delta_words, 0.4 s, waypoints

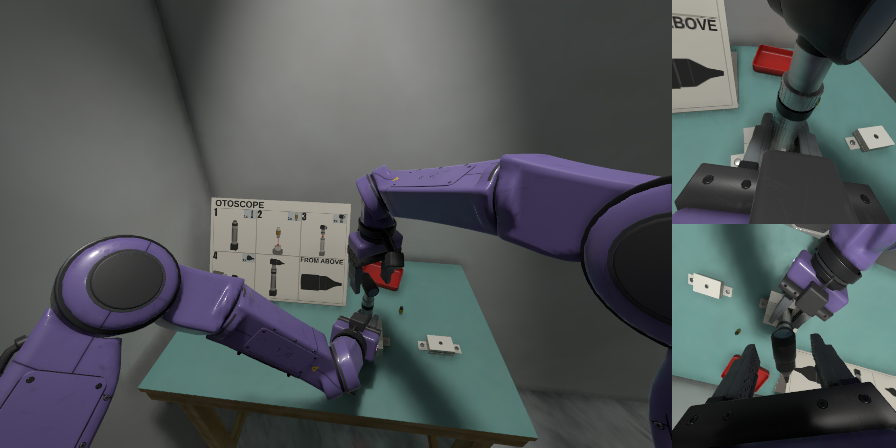R 75 400 398, -1 100 1, -92 0 -39, 64. L 76 537 405, 36 45 82, 92 0 -40, 30. Camera 615, 0 54 84, 100 0 0

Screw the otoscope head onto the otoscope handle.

R right 1 up 12 away 1 ccw 62 tipright 1 L right 0 tipaway 0 close 10
